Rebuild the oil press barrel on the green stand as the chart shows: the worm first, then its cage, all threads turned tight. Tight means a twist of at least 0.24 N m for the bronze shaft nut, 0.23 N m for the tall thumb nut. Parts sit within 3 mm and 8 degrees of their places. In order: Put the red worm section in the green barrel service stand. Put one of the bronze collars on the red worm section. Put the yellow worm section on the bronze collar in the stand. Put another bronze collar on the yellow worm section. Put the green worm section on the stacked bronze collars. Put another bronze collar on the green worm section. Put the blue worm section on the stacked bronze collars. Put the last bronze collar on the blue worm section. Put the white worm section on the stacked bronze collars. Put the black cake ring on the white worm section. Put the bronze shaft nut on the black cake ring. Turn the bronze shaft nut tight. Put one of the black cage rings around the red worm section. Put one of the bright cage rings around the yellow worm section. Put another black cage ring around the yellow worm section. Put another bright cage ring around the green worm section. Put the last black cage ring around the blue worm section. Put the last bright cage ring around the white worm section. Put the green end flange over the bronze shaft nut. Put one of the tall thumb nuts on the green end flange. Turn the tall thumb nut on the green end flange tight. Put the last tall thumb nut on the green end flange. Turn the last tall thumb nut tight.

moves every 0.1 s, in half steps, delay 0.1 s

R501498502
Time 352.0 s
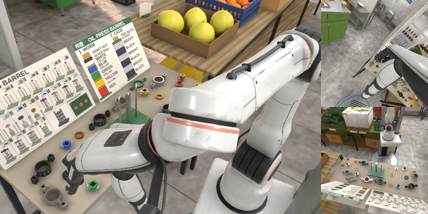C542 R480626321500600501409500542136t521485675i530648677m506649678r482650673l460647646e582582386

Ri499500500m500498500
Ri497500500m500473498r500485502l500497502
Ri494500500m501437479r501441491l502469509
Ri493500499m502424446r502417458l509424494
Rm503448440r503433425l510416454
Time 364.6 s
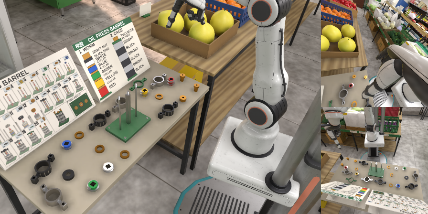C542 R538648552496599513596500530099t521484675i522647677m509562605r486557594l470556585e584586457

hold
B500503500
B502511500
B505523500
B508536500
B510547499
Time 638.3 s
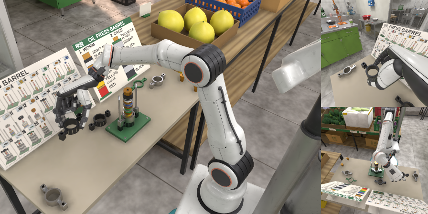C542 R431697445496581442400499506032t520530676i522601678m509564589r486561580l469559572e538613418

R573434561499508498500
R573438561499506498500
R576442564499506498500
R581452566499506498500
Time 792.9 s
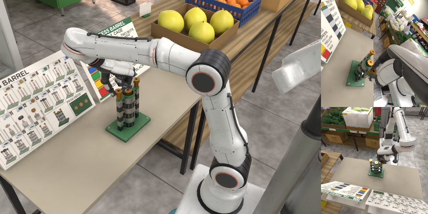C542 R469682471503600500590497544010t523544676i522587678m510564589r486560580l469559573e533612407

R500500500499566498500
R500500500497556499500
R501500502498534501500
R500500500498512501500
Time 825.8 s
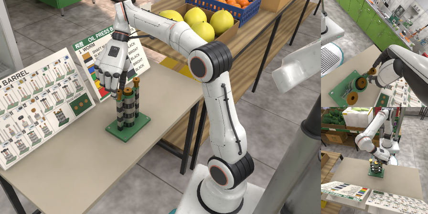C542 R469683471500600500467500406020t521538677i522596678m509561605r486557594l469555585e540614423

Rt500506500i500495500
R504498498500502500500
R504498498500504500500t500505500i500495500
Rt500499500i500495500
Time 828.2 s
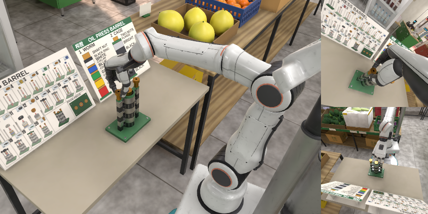C542 R469683471500600499431501572009t520545676i522588678m509564589r486560580l469560572e574605385

R500498500503556497500
R500498500503558497500
R500498500501566497500
R500498500502574499500
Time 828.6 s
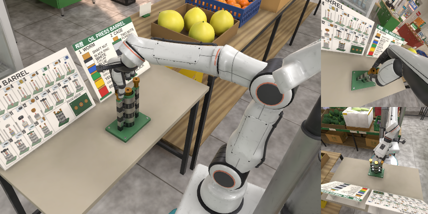C542 R469683470500600499473501596009t521545676i522588678m509564589r486560580l469560572e572604389

R500498500501576497500
R501498502501576497500
R501498502500576496500
R501498502498576496500
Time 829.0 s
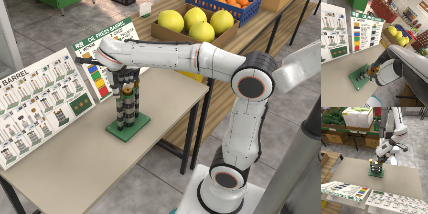C542 R469683470499600500529500596010t521545676i522588678m509564589r486560580l469560572e558605395

R501498502499578498500
R501498502499578498500
R501498502498578496500
R501496502498576496500
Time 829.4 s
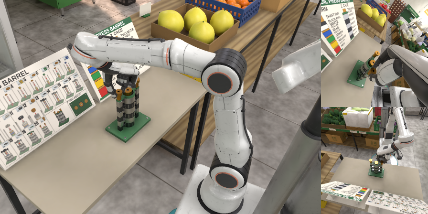C542 R469683470499600500577500564010t521545676i522588678m509564589r486560580l469560572e541609403

R503496501499576498500
R503498501499572498500
R503498501497564499500
R503496501497550499500
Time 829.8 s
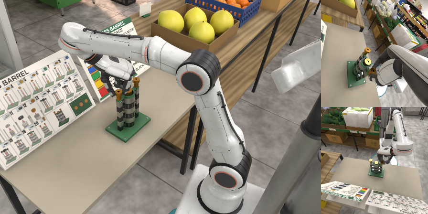C542 R469683470500600500599500516010t521545676i522588678m509564589r486560580l469560572e529615411

R503496501497528499500
hold
R503496501500500500500
hold
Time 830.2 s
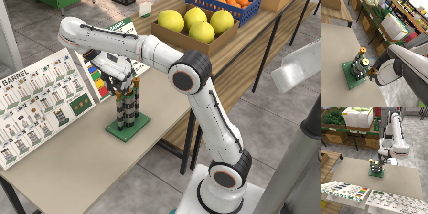C542 R469683470501600499600499504010t521545676i522588678m509564589r486560580l469560572e526617414

hold
R503496501500502500500t503518495i503484495
Rt501504499i501496499
R504496500500502500500t500499500i500501500
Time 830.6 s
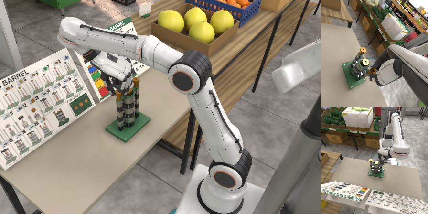C542 R469683470501600500600499503011t521544677i522589678m509564589r486560580l469560572e526617414

R504498500500504500500t500499500i499501500
Rt500499500i499502500
R502498499500498500500t501499500i500502500
R502498499500478500500t501495500i500505500m500500503r500499502l500499502
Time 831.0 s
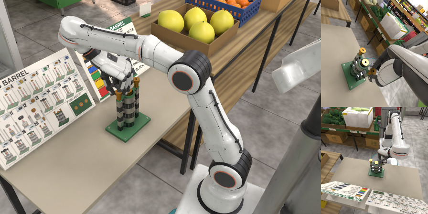C542 R469683471501600500600499502015t520542677i522591678m509564589r486560580l469560572e526617414

R502500499500454500500i500504500m500498509r500496505l501496504
R502498499501436502500m500499506r500498508l500498506
R502498499501428502500m500497507r500499506l501499504
R502496499501424502500t501500500m500498506r500500504l501499507
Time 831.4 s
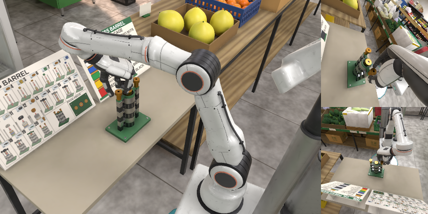C542 R469683471501600499590499544020t521537677i522595678m509562597r486557587l469557578e534612407

R502498499501424502500r500500503l501499506
R501496497501424502500t500501500m499500503r500500503l501499505
R501496497501424502500m499501503r500500503
R504496498501424502500r500500503
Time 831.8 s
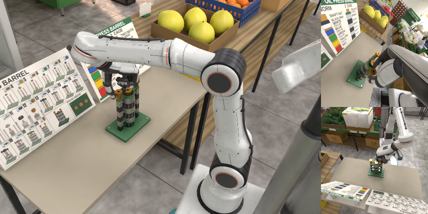C542 R469683471501600499552500586019t521538677i522595678m509560603r486557591l470555584e549606399

R504498498502424504500
R502498499502422504500m500501502
R502498499502422504500r500500501
R502498499501424502500m500501501
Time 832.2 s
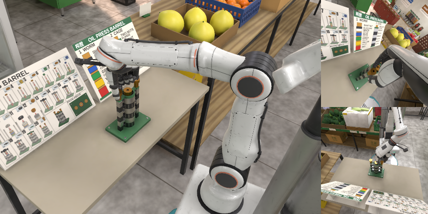C542 R469683471502600499497501600019t521538677i522595678m509561605r486557593l470555585e566604392

R502498499499426503500
R502498499500432504500
R502498499500438504500
R502496499500444504500
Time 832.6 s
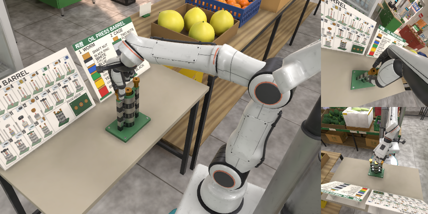C542 R469683470502600500448501585019t521538677i522595678m509562605r486557594l470555585e574605387

R503496501500448504500
R503498501500450504500
R503500501499452503500
R501500502499450503500
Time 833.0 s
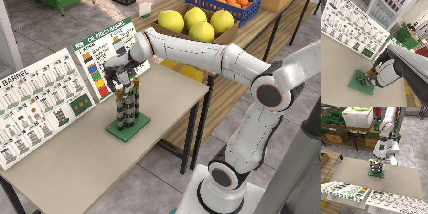C542 R469683470501600500420501560019t521538677i522595678m509562605r486557594l470555585e574605386

R500498500499450503500
R500498500499450503500
R500498500498450501500
R500500500498460501500
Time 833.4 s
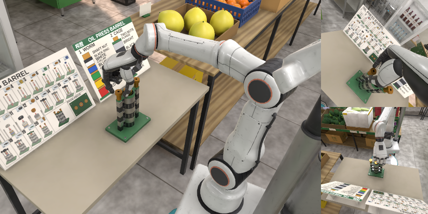C542 R469683471501600501403501526019t521538677i522595678m509562605r486557594l470555585e569604389

hold
hold
R502498499498500501500
hold
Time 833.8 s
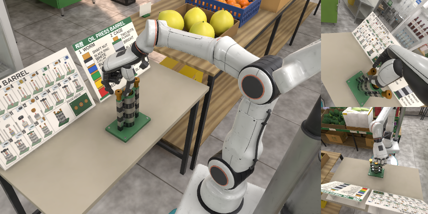C542 R469683471500600501402500518019t521538677i522595678m509562605r486557594l470555585e568604391

hold
Rt500506500i500495500
R500500500500502500500
R501500502500504500500t500505500i500495500
Rt500500499i500495500
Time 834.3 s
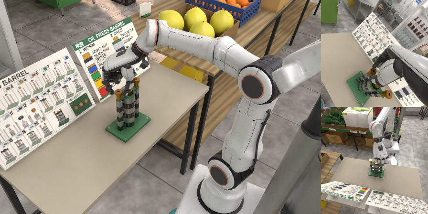C542 R469683471500600500402500518013t521542677i522591678m509562605r486557594l470555585e568604391

R502498499500502500500i500495500
R502498499500506500500t500501500i500499500
R502500499500518500500t501512498i501490497m500500498r500500498l500501499
R502500499500534500500t502522494i503480493m500499495r500500496l501500496
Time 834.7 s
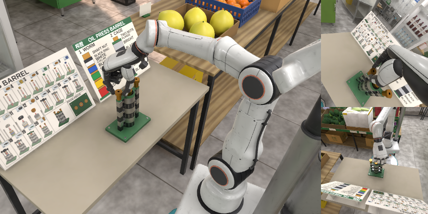C542 R469683471500600500403500523012t521542677i522589679m509562605r486557594l470555585e569604390

R502500499500544500500t503528491i504473490r500500496l501501496
R502498499502548499500m500500495r500500496l501501496
R502498499502550499500i505473490m500500495r500500496l501501496
R502498499502550499500r500500496
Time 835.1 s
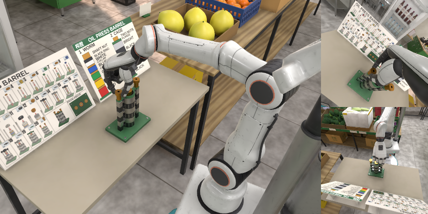C542 R469683471500600500415501553009t521545676i522588678m509562599r486557588l470556580e573605386

R502498499502550499500m500500496r500501496l500501497
R499498498502550499500i503473490m500500496r500501496l500501497
R499498498502552499500
R502498499502556499500m500500496r499501497l500501497
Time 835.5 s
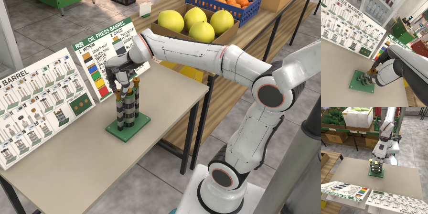C542 R469683470500600499441500580009t521545676i522588678m509562594r487558583l470558575e575605386

R502498499501564497500
R500498500501572497500m500501497r499502498
R501498502501574497500m500502498l500501499
R501498502501576497500
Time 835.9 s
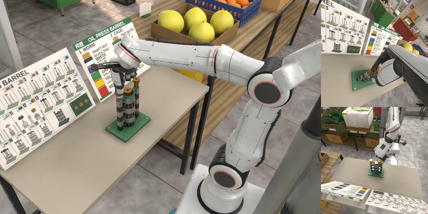C542 R469683470499600500486500599009t522545676i522588678m509562590r486559581l469559573e568604391

R501498502499576498500r500502499
R501498502498576496500
R501498502498576496500
R500498500498576496500
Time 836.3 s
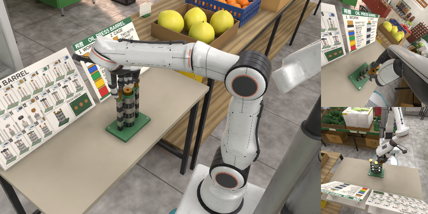C542 R469683471499600500542500591010t522544676i522587678m509564589r486561580l469560572e552606398

R503498501498576496500
R503498501498576496500
R503498501499576498500
R503498501499576498500
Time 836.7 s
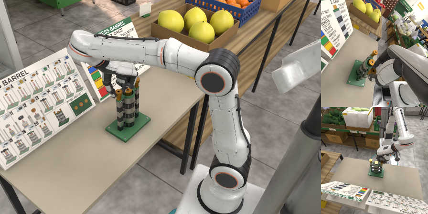C542 R469683470500600500584500554010t522544676i522587678m509564589r486561580l469559572e536611406

R503498501497570499500
R503498501497562499500
R503498501497542499500
R503498501497518499500
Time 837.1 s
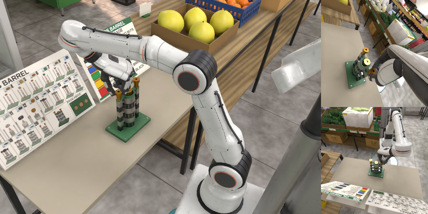C542 R469683470500600501599500512010t522544676i522587678m509564589r486561580l469559572e528616412

hold
hold
R503496501500502500500t501519495i503481494
Rt500506499i501494499
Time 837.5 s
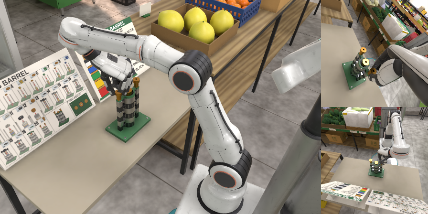C542 R469683471501600500600500504010t521544676i522587678m509564589r486561580l469559572e526617414

R502498499500502500500t500499500i500501500
R502498499500504500500t501499500i500501500
Rt501498499i500501499
R504498498500498500500i500502499
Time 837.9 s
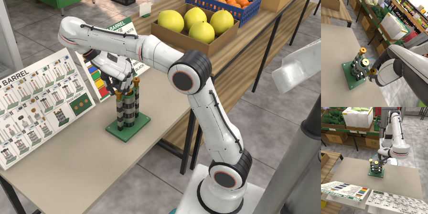C542 R469683471501600500600499502013t521542677i522590679m509564589r486561580l469559572e526618414

R504498498500478500500t500495500i499505500m500500503r500499502l500499502
R502498499500458500500m500499507r500496505l501497504
R502498499500442500500t500498500i500503500m500499505r500497509l502496506
R502498499501434502500m500499509r500500506l501498507
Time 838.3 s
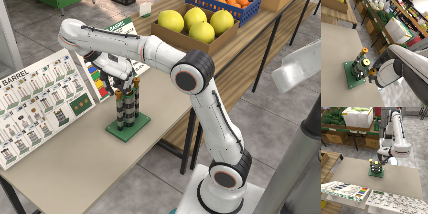C542 R469683471501600499597499523020t521538677i521595678m509563594r486558584l469557576e530614410

R502498499501430502500m499500506r500500504
R502496499501428502500m499501506r500500503l500500502
R502496499501428502500m500500503r500500503l500500503
R502496499501430502500m500500503r500500503
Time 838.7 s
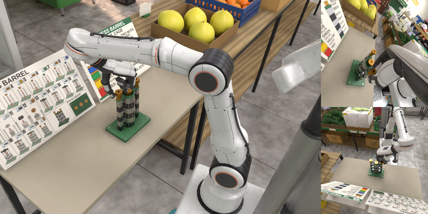C542 R469683471501600499573500569020t521538676i522596678m509562601r486558590l469556581e544608402

R502498499501428502500m500500503r500500503l501500503
R501498497501430502500m500500503r500499502
R503498497502430504500
R502496499502430504500
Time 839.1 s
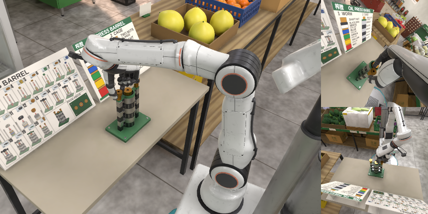C542 R469683471502600499528500596019t521538676i522596678m509562605r486557594l470555585e559605395

R503496501502428504500
R503498501502428504500
R504498498499428503500
R504498498499430503500
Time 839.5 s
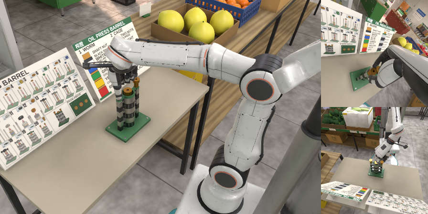C542 R469683471502600500474501597019t521538676i522596678m509562605r486557594l470555585e571604389

R502498499500438504500
R503498501500444504500
R501496502500450504500
R501498502499452503500
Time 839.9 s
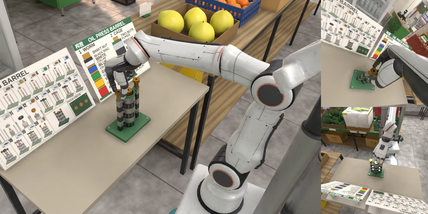C542 R469683470502600500434501575019t521538676i522596678m509562605r486557594l470555585e574605386

R503498501499454503500
R503498501499454503500
R500498500499452503500
R500500500499450503500
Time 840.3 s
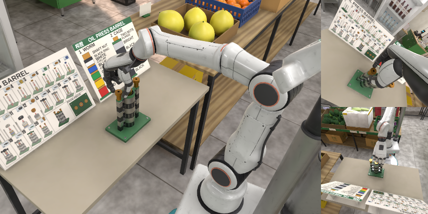C542 R469683470501600501412501548019t521538676i522596678m509562605r486557594l470555585e572604387

R501500502499450503500
R500498500498454501500
R500498500498472501500
hold
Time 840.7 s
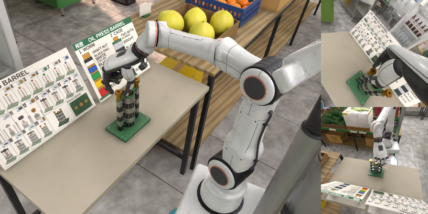C542 R468683471500600501401500515019t521538676i522596678m509562605r486557594l470555585e567604391

hold
hold
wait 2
R500500500
hold
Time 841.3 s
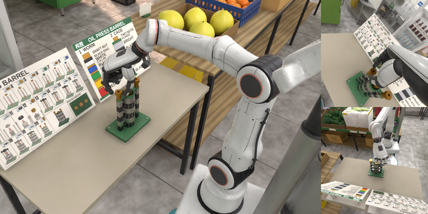C542 R469683471500600501401500514019t521538676i522596678m509562605r486557594l470555585e567604392

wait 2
Rt500503500i500496500
R502500499500502500500
R502500499500504500500t500503500i500496500
Rt500503500i500496500
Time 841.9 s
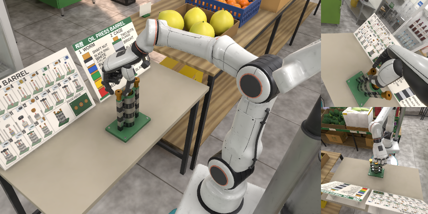C542 R469683471500600501401500515015t522540676i522593678m509562605r486557594l470555585e567604391

R500498500500502500500t500498500i500496500
R500498500500506500500i500495500
R500498500500518500500t500504499i500496499
R502500499500530500500t501516497i501487496m500500496r500501497l500501497
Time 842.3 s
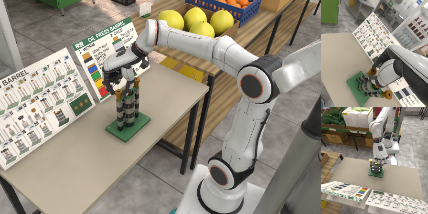C542 R468683471500600500402500519015t521539676i522589678m509562605r486557594l470555585e568604390

R503500501500542500500t502524494i503479493m500499495r500500496l501500496
R503498501500548500500t503526492i504475491m500500495r500500496l501500496
R502498499502548499500m500500495r500500496l501501496
R502498499502548499500t503526492i505473490m500500496r500500496l501501496
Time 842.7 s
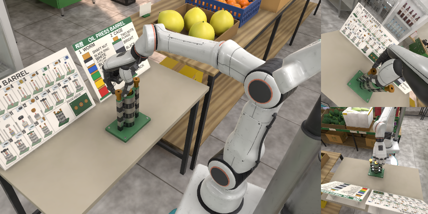C542 R468683471500600499413501549011t521543676i522588678m509562600r486557589l470556581e572605386

R502498499502548499500m500500496r500501496l500501497
R502498499502546499500m500500496r499501496l500500497
R502498499502548499500m500500496r499501496l500501497
R502498499502554499500m500500496r499501496l500501497
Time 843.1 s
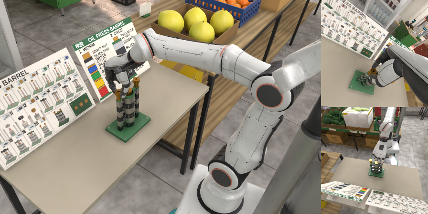C542 R468683471500600499435500576010t520543676i523588678m509562594r486558584l470557576e575605386

R502498499501560497500t505526492m500501496l500501497
R503498501501566497500t506525492r500502498l500501498
R503498501501570497500t507525492m500502498
R503498501501572497500
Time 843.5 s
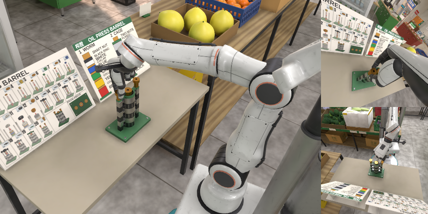C542 R468683471499600500476500597010t519544676i524587678m509563590r486559580l469559573e570604390

R502498499498572496500t506526492i503474490r499502499
R502498499498570496500
R502498499498570496500
R502498499498570496500
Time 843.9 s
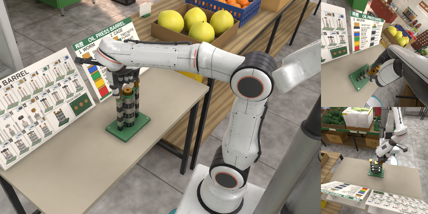C542 R469683471499600500529500596011t520543676i523587678m509564589r485561580l469559572e557605396

R502498499498572496500
R502498499499572498500
R502498499497572499500
R502498499497570497500
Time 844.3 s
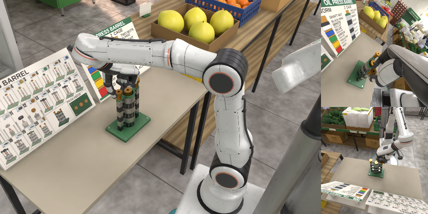C542 R469683471499600501573500568011t520543676i523587678m509564589r485561580l469559572e541609403

R502498499497572497500t507526492
R502498499497570499500
R502498499497562499500
R500498500496550500500
